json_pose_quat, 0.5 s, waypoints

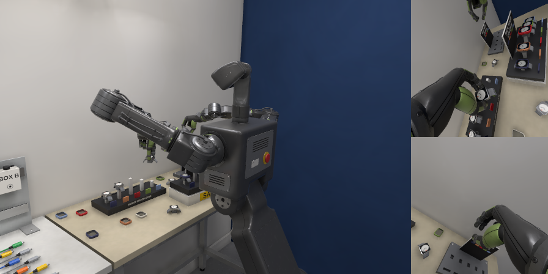R 538 -311 287, 37 0 -93, 93 0 37, 16, tips 15 31 125, 24 62 125, 6 62 125, -10 40 66, -22 39 59. L 468 27 241, 2 -1 -100, -60 80 -2, 28, tips 15 -23 124, 24 -66 126, 7 -67 125, -10 -42 56, -22 -42 51. Base. Camera -532 947 657, 58 -78 -23, -80 -60 3
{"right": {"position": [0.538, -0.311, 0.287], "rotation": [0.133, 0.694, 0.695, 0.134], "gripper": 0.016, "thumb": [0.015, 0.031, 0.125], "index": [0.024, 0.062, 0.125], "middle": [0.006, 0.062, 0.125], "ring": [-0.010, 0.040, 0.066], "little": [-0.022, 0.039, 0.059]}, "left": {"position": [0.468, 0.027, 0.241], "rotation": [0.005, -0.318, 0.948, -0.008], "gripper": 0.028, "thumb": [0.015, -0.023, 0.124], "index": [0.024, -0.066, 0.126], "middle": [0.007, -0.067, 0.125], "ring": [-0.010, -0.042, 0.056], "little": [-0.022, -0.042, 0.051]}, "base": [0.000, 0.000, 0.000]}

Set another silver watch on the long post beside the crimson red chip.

{"right": {"little": [-0.021, 0.039, 0.060]}, "left": {"position": [0.538, 0.042, 0.249], "rotation": [0.005, -0.164, 0.986, -0.011], "gripper": 0.014, "thumb": [0.016, -0.036, 0.122], "index": [0.023, -0.058, 0.124], "middle": [0.006, -0.063, 0.124], "little": [-0.021, -0.041, 0.052]}}
